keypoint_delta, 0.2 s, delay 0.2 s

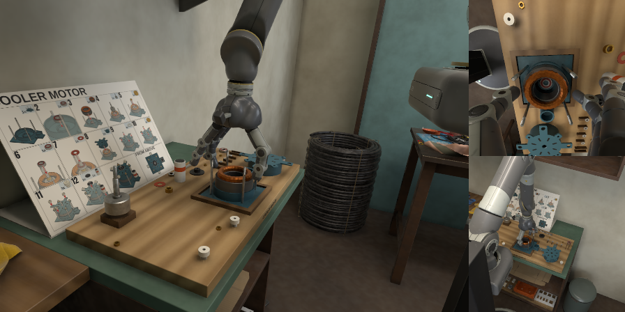R 17 277 704, -1 100 0, -87 -1 49, 99, tips 0 -63 176, 30 101 174, 0 59 178, -30 101 174. Camera 379, 2 34 94, 100 -6 0

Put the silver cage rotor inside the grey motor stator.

R500489500506500496495501502t500498499i500523484m500504500r500523484
